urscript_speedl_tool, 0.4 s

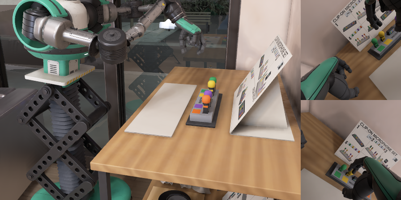R 164 252 1271, -1 100 1, 96 1 -27, 48, tips 15 15 124, 24 78 125, 6 78 125, -10 40 66, -22 39 59. L 190 286 1458, 0 100 0, -90 0 44, 28, tips 15 -17 124, 15 -77 125, 7 -43 74, -10 -40 66, -22 -39 60. Base. Camera 1312, 0 34 94, 100 1 0

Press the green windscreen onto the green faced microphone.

halt
